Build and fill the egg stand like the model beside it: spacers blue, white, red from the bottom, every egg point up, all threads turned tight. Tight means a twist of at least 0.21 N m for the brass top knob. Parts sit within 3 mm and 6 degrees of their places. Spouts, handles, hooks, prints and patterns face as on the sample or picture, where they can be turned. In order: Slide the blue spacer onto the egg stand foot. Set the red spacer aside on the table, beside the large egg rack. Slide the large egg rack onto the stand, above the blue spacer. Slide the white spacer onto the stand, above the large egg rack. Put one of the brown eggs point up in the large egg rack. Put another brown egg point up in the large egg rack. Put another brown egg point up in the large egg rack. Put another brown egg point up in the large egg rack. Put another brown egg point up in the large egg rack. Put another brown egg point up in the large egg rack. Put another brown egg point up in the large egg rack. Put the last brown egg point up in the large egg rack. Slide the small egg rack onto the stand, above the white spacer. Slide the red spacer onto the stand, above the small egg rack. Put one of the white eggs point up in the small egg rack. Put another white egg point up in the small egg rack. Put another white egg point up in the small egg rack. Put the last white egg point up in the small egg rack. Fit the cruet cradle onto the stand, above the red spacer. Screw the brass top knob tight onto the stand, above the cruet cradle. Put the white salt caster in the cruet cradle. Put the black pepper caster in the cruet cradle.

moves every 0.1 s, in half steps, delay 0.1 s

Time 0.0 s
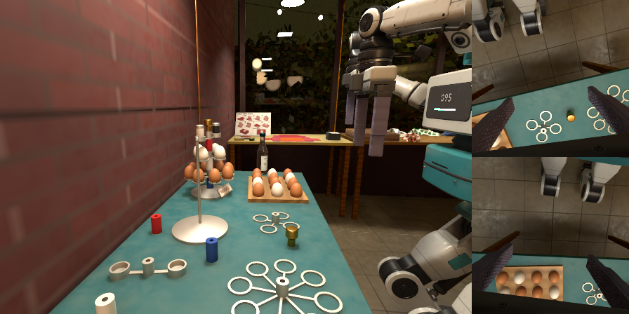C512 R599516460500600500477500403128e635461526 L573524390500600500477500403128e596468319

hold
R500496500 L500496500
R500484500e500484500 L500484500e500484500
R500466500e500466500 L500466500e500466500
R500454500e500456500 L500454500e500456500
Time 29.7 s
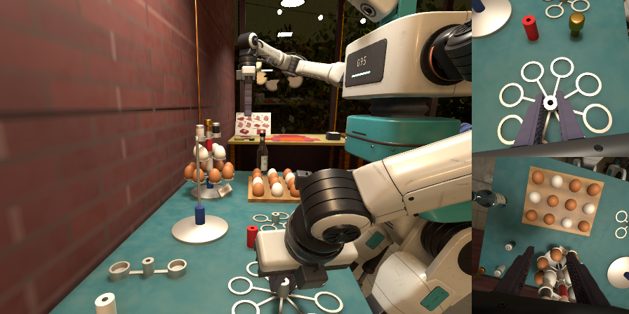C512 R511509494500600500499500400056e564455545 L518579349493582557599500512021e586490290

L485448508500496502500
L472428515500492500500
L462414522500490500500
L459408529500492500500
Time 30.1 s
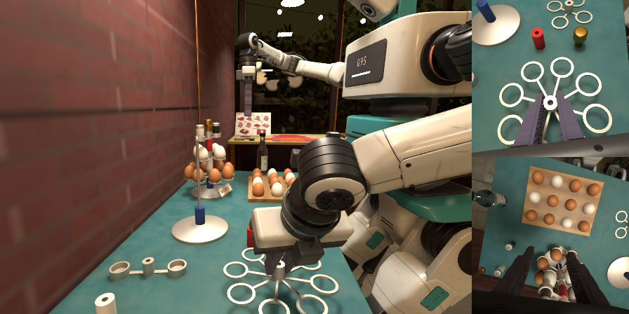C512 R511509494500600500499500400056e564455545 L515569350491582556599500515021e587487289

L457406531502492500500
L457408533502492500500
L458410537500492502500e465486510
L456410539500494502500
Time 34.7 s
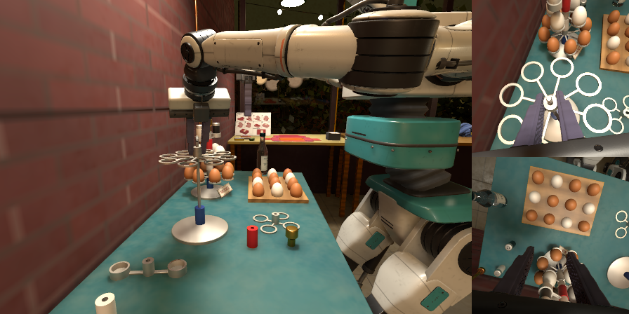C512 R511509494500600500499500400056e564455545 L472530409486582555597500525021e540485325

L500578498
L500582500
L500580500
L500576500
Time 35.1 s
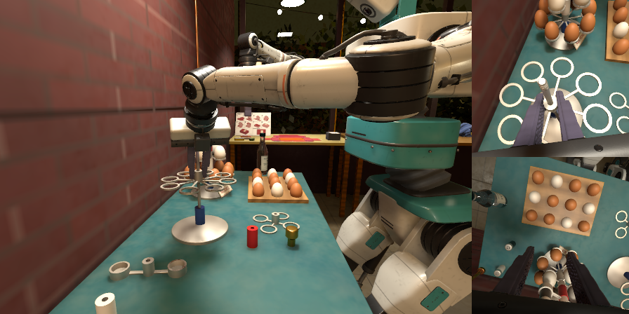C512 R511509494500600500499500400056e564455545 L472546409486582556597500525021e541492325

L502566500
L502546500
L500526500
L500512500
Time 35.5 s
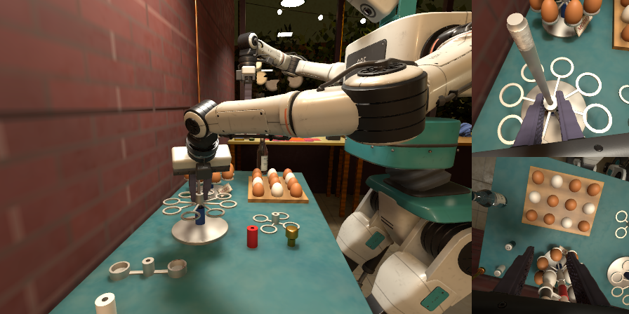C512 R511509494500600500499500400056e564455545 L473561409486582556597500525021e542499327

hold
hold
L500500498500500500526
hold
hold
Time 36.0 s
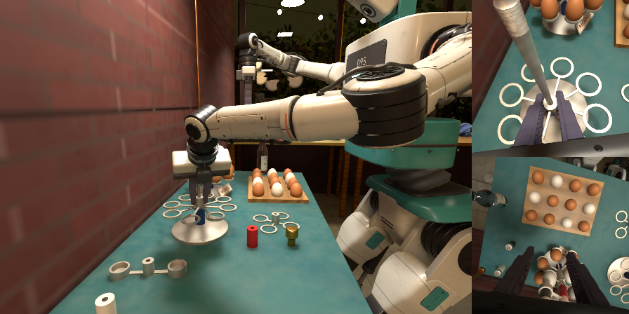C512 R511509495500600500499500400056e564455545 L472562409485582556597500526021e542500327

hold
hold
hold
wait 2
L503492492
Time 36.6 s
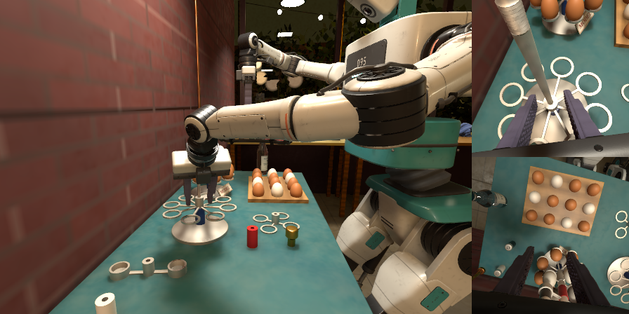C512 R511509494500600500499500400056e564455545 L472562409485582556597500526047e542500327

L506482479
L506470461500498500500
L504464443500494500500
L493470420502486500500e527474449
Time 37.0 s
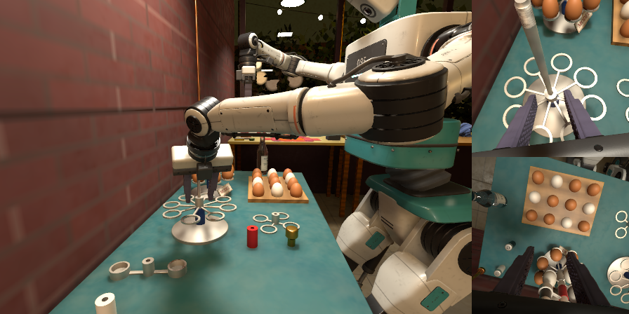C512 R511509495500600500499500400056e564455545 L473558403484582555596500527047e544498323

L479482404502476500500e531480450
L466492397502470500500
L460500398502468500500
L456508396502466502500
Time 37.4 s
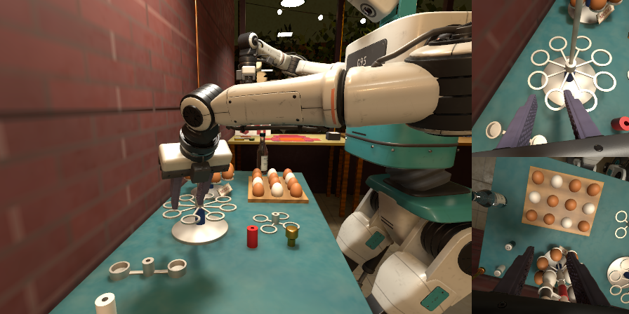C512 R511509494500600500499500400056e564455545 L468554381474581552590500545047e551494312

L452510397502464502500
L450512397502464502500
L449514399502464504500
L451518399502462504500
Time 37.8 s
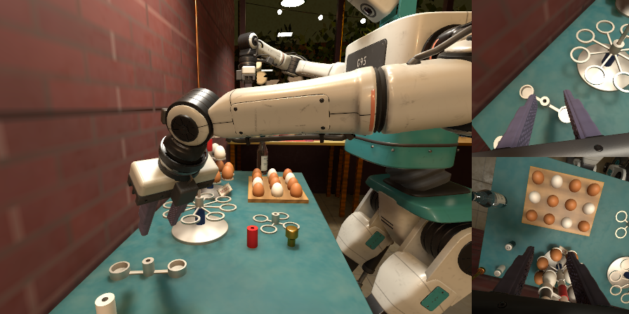C512 R511509495500600500499500400056e564455545 L458556359460580545575500567047e556494307

L451520403502462504500
L454526411502466504500
L461534424502470504500
L475534453500480504500
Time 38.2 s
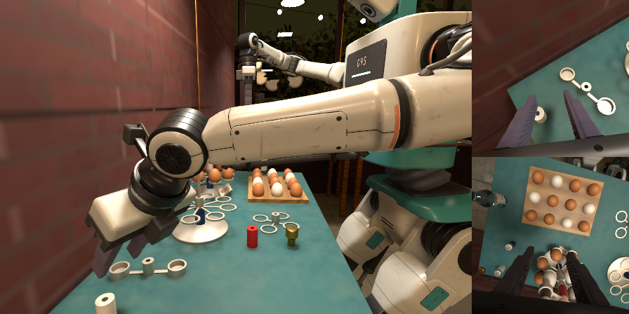C512 R511509495500600500499500400056e564455545 L447562338447578535554499584047e557496307

L487526477498488504500
L495516492
hold
hold
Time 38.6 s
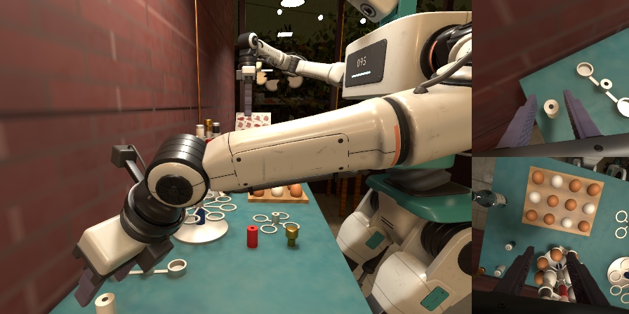C512 R511509495500600500499500400056e564455545 L445567333443577530547500588047e556498309

hold
L500510500
L500522500
L500540500
L500552500
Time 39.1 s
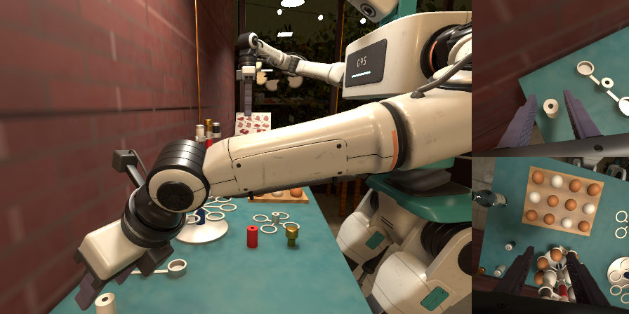C512 R511509495500600500499500400056e564455545 L445569333443576530547500588047e556500310

L500548502
L500532500
L500514500
hold
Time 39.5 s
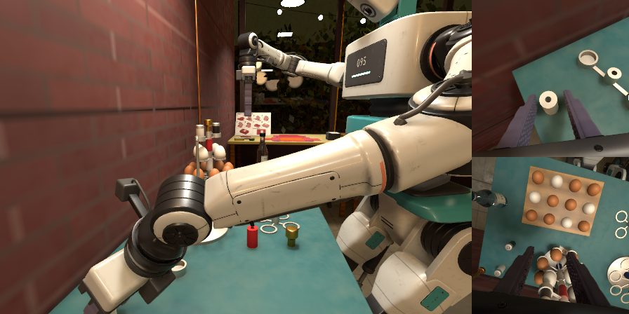C512 R511509494500600500499500400056e564455545 L445578333443577530547500588047e555504313

hold
L500500500500500498460
L500500498500500500460
L500500500500500500460
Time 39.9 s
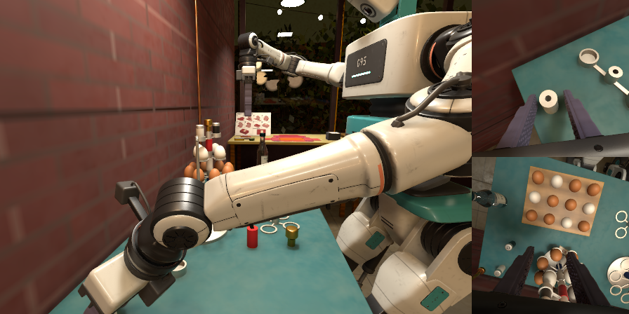C512 R511509494500600500499500400056e564455545 L445579333444577530547500588047e554504314

L500500500
hold
hold
L500500500500500500464
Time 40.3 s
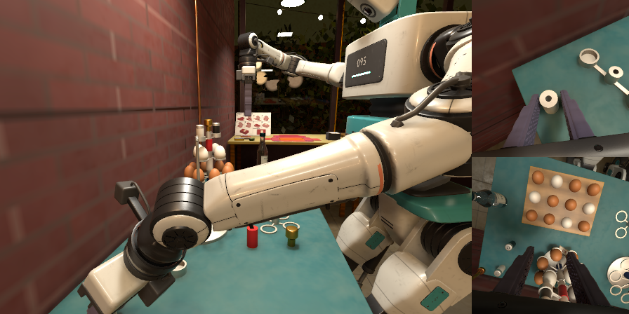C512 R511509495500600500499500400056e564455545 L445579333443577530547500588027e554504314

hold
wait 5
L500488500
L502474504
L511458523
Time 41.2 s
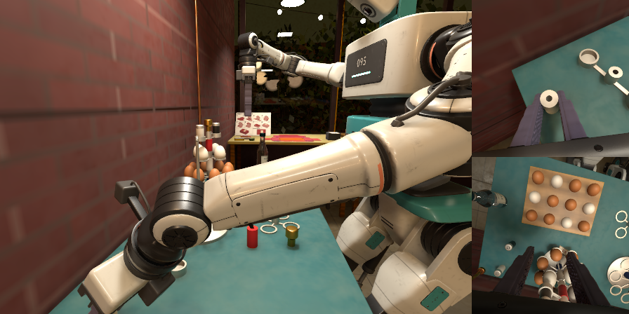C512 R511509494500600500499500400056e564455545 L445578333443577530547500588025e555504313

L523446544
L533440559
L538436566
L540434572
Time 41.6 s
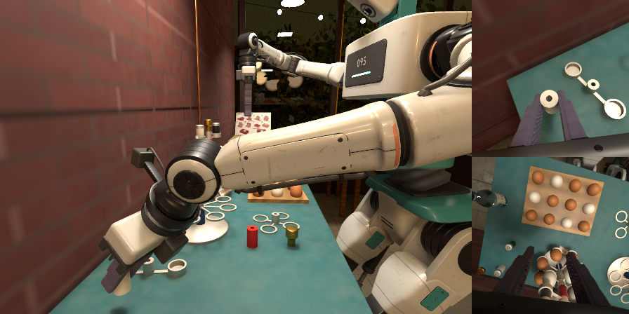C512 R511509495500600500499500400056e564455545 L449567342443577530547501588025e559497306

L540434572e510466481
L538432572e505468487
L538434572
L538434572
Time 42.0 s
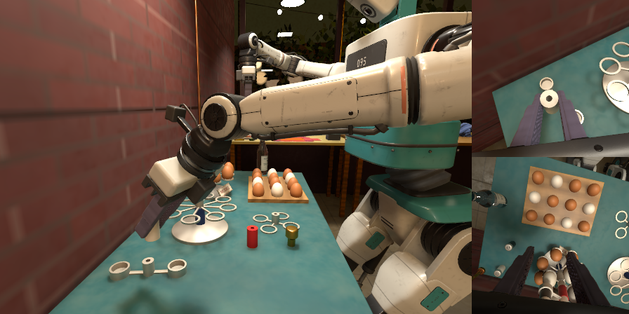C512 R511509494500600500499500400056e564455545 L458552357443577530547501588025e562490302

L538434570
L538434570
L538434570
L536434572
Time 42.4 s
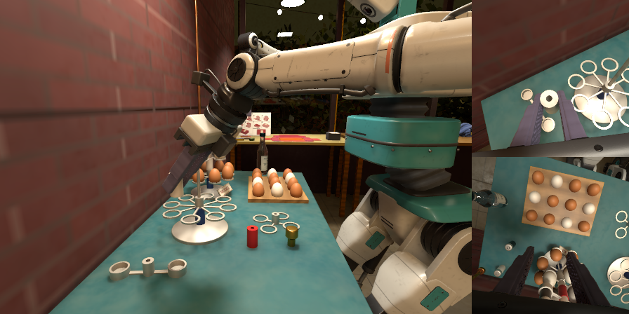C512 R511509494500600500499500400056e564455545 L466537373443577530547501588025e560486302

L536434572
L538434572e468474524
L538434568e468470524
Re502498500 L535440564
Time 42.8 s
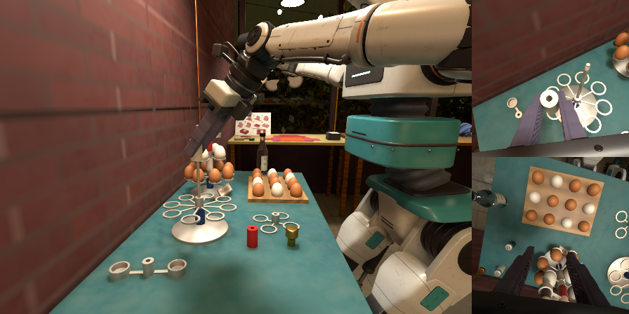C512 R511509494500600500499500400056e564455545 L475522389443577530547500588025e554482306

L530448557
L523460542
L513478525
L505490511
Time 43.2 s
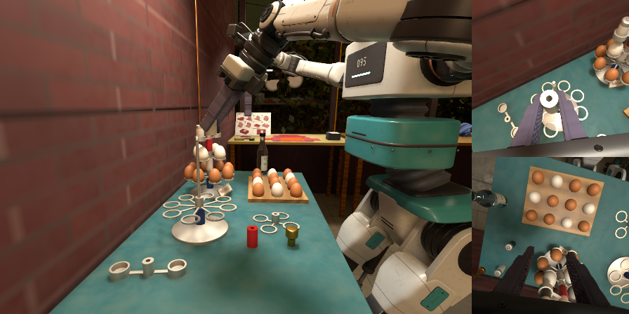C512 R511509495500600500499500400056e564455545 L481511401443577530547500588025e547476313

hold
hold
hold
L489502505
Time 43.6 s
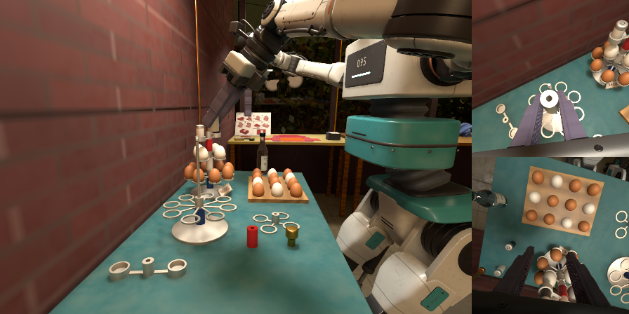C512 R511509494500600500499500400056e565455545 L482510402444577530547500588025e547475314

L477504511
L462504520
L453506525
L460510521
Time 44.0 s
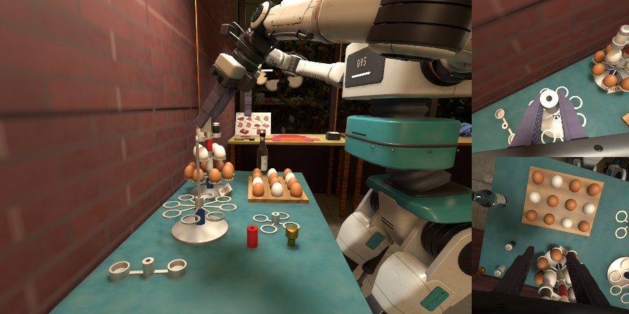C512 R511509494500600500499500400056e565455545 L476510405444577530547500588025e544476317

L473514513
L489514505
L498516500
L500518500
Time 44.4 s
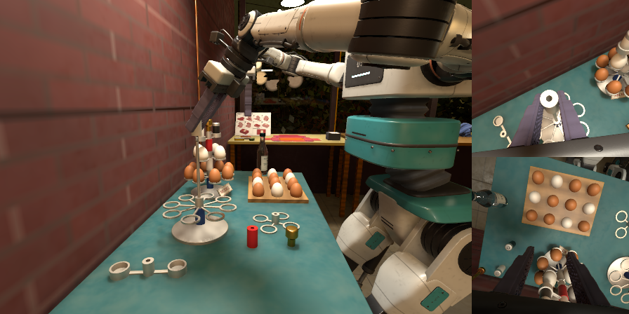C512 R511509494500600500499500400056e565455545 L471513408444577530547500588025e541477322

L500520500
L500518500
L500516500
L500510500
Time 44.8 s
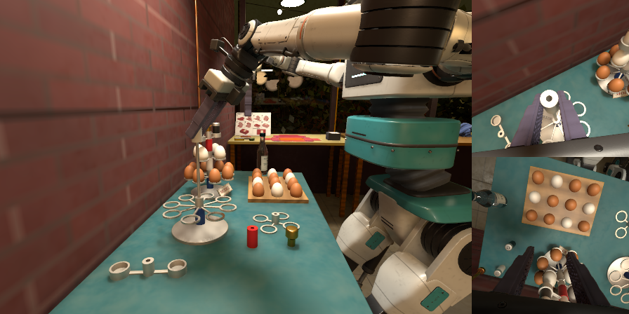C512 R511509494500600500499500400056e565455545 L471518408443577530547500588025e541479321

hold
hold
L500510500
L500522500
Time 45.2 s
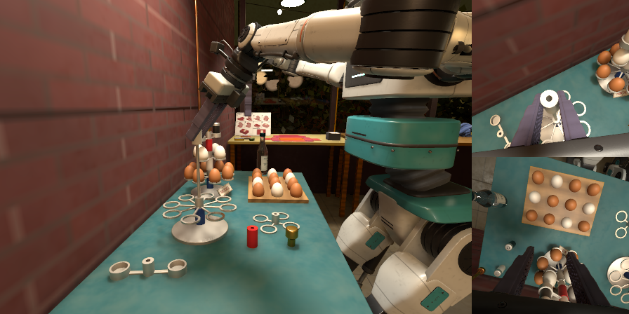C512 R511509495500600500499500400056e565455545 L471519408443577530547500588025e541480321

L500532500
L500540500
L500544500
L500544500
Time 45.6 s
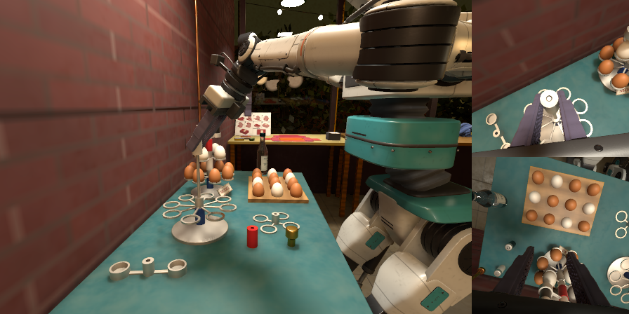C512 R511509494500600500499500400056e565455545 L471526408444577530547500588025e542483321

L500554500
L500564500
L500570500e508526497
L500572500
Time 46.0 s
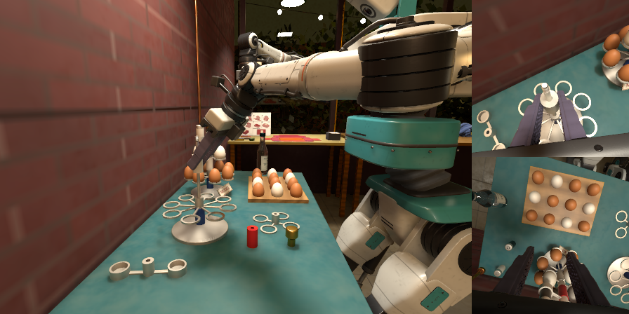C512 R511509494500600500499500400056e565455545 L471539408444577530547500588025e543489321

L500566498
L502556500
L500538500
L500524500
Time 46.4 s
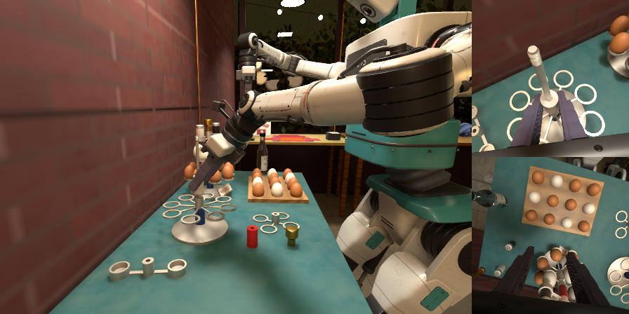C512 R511509494500600500499500400056e565455545 L471553408444577530547500588025e544495321

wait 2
L500500500
hold
L500500500500500500531
hold
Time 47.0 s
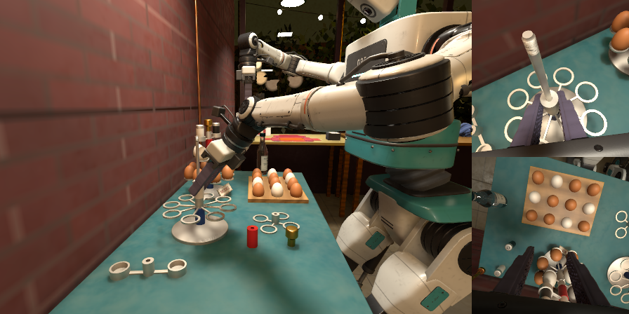C512 R511509495500600500499500400056e565455545 L471555408444577530547500588025e545497322

hold
hold
hold
hold
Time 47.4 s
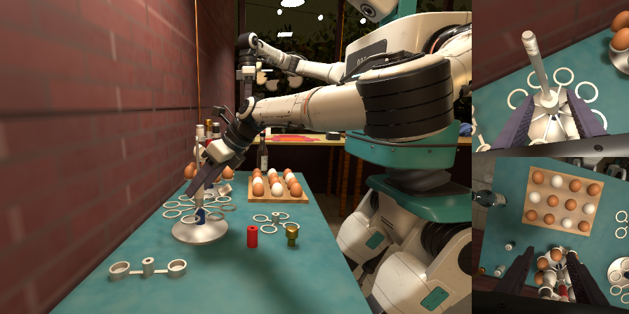C512 R511509494500600500499500400056e565455545 L471555408444577530547500588056e545497322

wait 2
L508492495
L519482490
L535470486
L551462486500502496500
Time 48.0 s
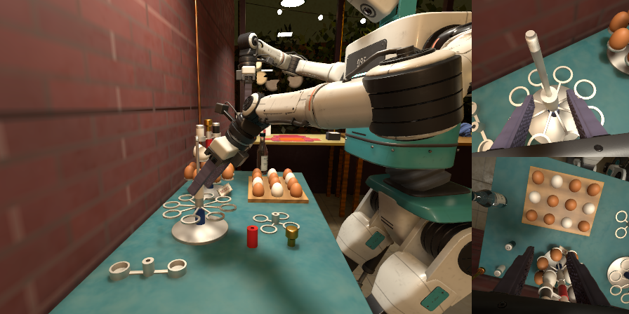C512 R511509494500600500499500400056e565455545 L474552406443577530547500588056e546496320

L570460500495504491500
L589468522492508487500e490472503
L595482544490510483500
L593496556488510481500
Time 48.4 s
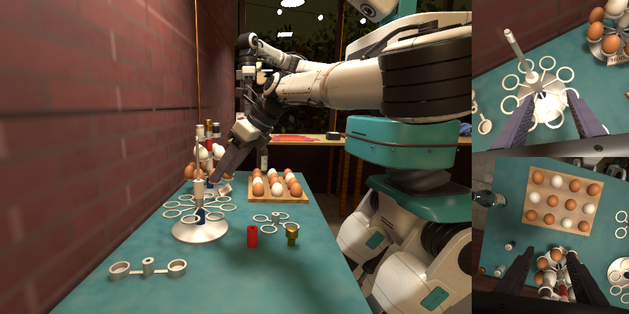C512 R511509494500600500499500400056e565455545 L491544408450582529551500586056e547491316

L588506567488510481500
L586512571490510483500
L584516571490508485500
L580520572490508485500e465504586
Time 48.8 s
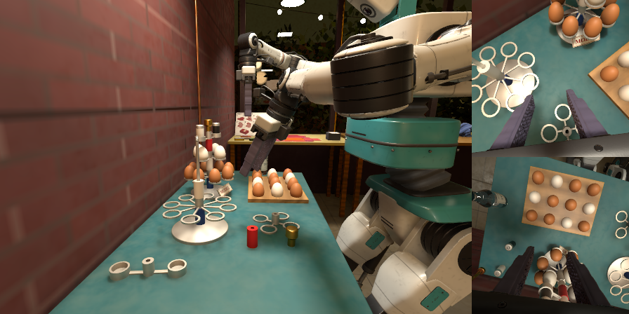C512 R511509495500600500499500400056e564455545 L510546423463589525557500582056e539491329

L578524572491510487500
L576526572491510487500
L576528572493508489500
L576530572493508491500
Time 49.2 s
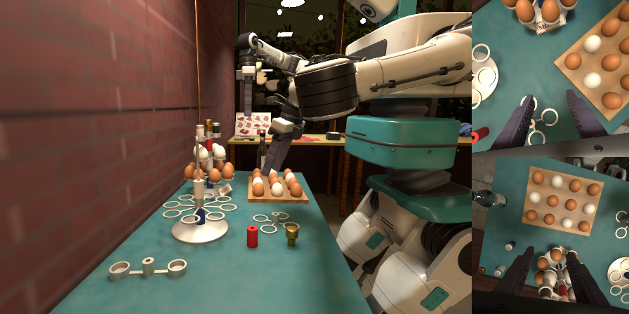C512 R511509494500600500499500400056e564455545 L527551439474594520562500578056e532493349

L574534570495508492500
L574536568497508494500
L569534563498506496500
L560530554498506496500
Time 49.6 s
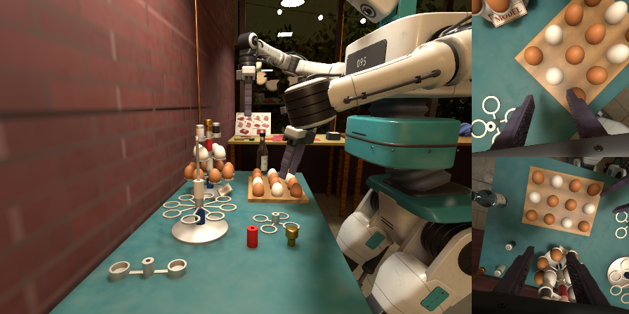C512 R511509494500600500499500400056e564455545 L544559454480596518567500575056e533498369

L544524537
L527516523
L511508511502502500500
hold
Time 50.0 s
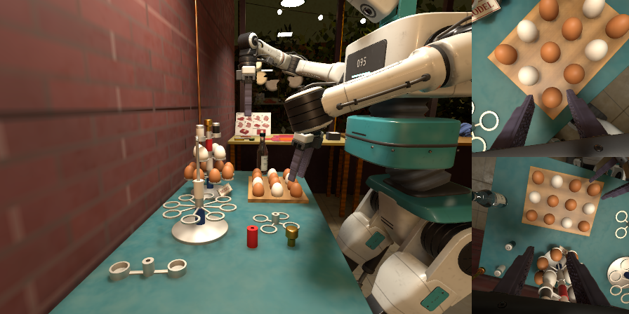C512 R511509494500600500499500400056e564455545 L552563462481597517568500573056e536501381

hold
hold
L500512500
L500528500
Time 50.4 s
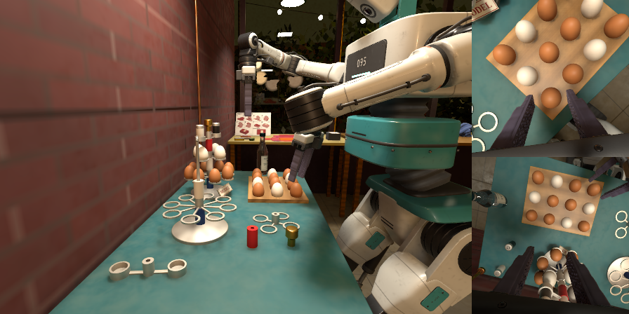C512 R511509494500600500499500400056e565455545 L552564462481597518569500573056e536502380

L500546500
L500558500
L500550500
L500534498
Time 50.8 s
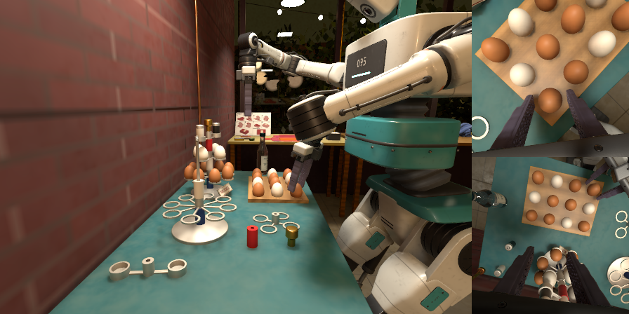C512 R511509495500600500499500400056e565455545 L553574462482597518569500573056e537506380

L500518498
L500506500
hold
hold
L500500500500500500484
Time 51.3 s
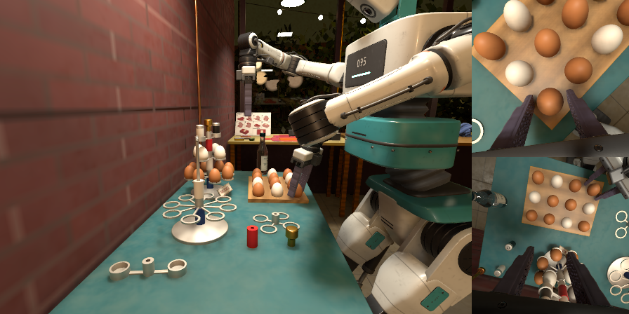C512 R511509495500600500499500400056e565455545 L552578462481597518569500573056e538508379

hold
hold
hold
hold
hold
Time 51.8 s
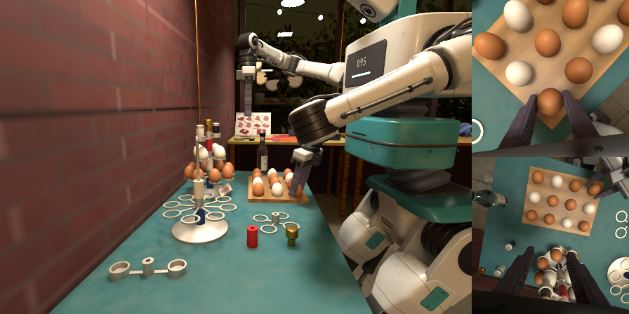C512 R511509495500600500499500400056e565455545 L552578462481597518569500573043e538508379

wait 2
L500488500
L498474496
L488460481
L475452460
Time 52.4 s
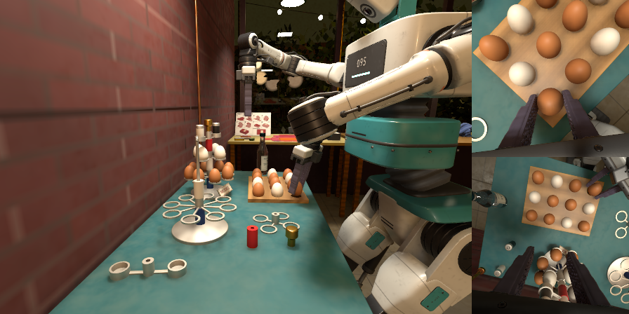C512 R511509495500600500499500400056e565455545 L552574461482597518569500573043e538507379

L460448444
L449448437
L440452434
L437456437
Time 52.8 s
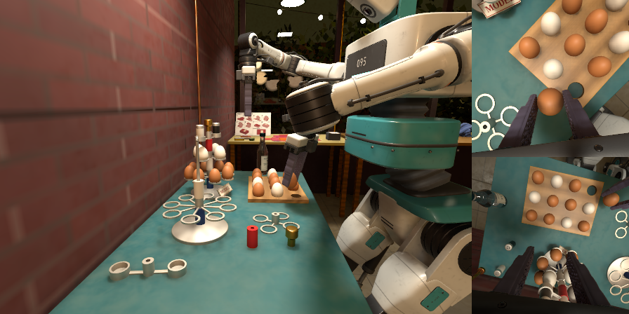C512 R511509494500600500499500400056e565455545 L542563448482597518569499573043e533500366

L431462439
L427468440
L421474442
L418480447
